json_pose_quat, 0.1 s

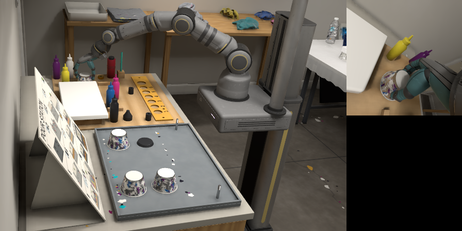R 644 -236 45, 0 0 -100, 92 -38 0, 54, tips 13 4 105, 18 71 106, 4 70 105. Base. Camera 775 1458 741, -27 -85 -45, -96 26 10
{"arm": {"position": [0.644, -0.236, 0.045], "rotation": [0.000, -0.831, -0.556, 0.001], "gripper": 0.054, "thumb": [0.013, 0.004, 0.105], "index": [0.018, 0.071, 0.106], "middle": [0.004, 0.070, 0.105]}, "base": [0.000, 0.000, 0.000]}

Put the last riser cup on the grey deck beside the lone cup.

{"arm": {"position": [0.644, -0.236, 0.052], "gripper": 0.037, "thumb": [0.014, 0.014, 0.105], "index": [0.018, 0.065, 0.106], "middle": [0.004, 0.066, 0.105]}}
